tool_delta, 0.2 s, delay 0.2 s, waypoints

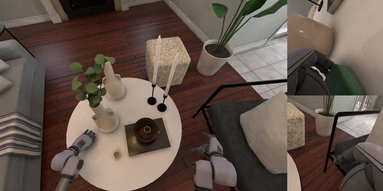R 300 703 124, -26 92 27, 75 2 66, 96, tips 15 -12 123, 26 105 124, 5 106 125, -16 106 122, -40 102 103. L -369 859 161, -33 88 33, -71 1 -71, 79, tips 15 0 124, 25 -93 125, 5 -94 125, -15 -95 122, -38 -92 108. Base. Camera 877, 0 86 51, 100 0 0

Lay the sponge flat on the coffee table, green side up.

R500500500500500500500 L494499484500500500502t500499501i501494499m500500500r500501501l500500500 B499500500
